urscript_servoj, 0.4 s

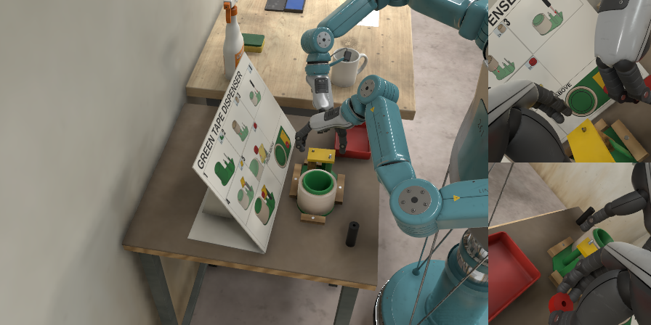R joints 102 57 -110 96 127 -55 -68, 463 -229 82, -1 0 -100, -1 100 0, 21, tips 15 28 124, 23 64 126, 6 64 125. L joints 75 -3 -76 91 31 -95 71, 478 -110 112, 0 0 -100, -98 19 0, 84, tips 15 3 124, 21 -96 126, 4 -96 125. Torso joints 311. Base. Camera 653 776 989, 2 -69 -72, -100 0 -3
servoj([1.7753, 0.9863, -1.9243, 1.6688, 2.2130, -0.9539, -1.1896]) # right
rq_move(200) # right
set_thumb([0.015, 0.028, 0.124]) # right
set_index([0.023, 0.064, 0.126]) # right
set_middle([0.006, 0.064, 0.125]) # right
servoj([1.3120, -0.0545, -1.3191, 1.5940, 0.5479, -1.6521, 1.2390]) # left
rq_move(31) # left
set_thumb([0.015, 0.003, 0.124]) # left
set_index([0.021, -0.096, 0.126]) # left
set_middle([0.004, -0.096, 0.125]) # left
set_torso([0.311])
set_base([0.000, 0.000, 0.0000])

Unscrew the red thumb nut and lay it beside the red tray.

servoj([1.7246, 1.0643, -2.0169, 1.7357, 2.0874, -0.6843, -0.9698]) # right
rq_move(240) # right
set_thumb([0.017, 0.047, 0.118]) # right
set_index([0.022, 0.053, 0.122]) # right
set_middle([0.006, 0.057, 0.122]) # right
servoj([1.3455, -0.0316, -1.4232, 1.5797, 0.5897, -1.5658, 1.3144]) # left
set_thumb([0.014, 0.003, 0.124]) # left
set_index([0.021, -0.097, 0.125]) # left
set_base([0.000, 0.000, 0.0003])
